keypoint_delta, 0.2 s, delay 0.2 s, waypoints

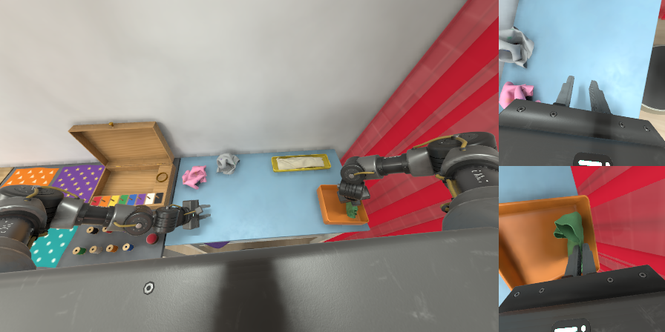R 488 736 293, 53 84 13, 85 -53 0, 5. L -193 751 242, 47 79 40, 7 42 -91, 30. Base. Head -5 57. Camera 838, 0 84 54, 100 0 0

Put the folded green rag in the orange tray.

R487514500471512500481512500 L500501500500500502500499502 B500500500 E501500
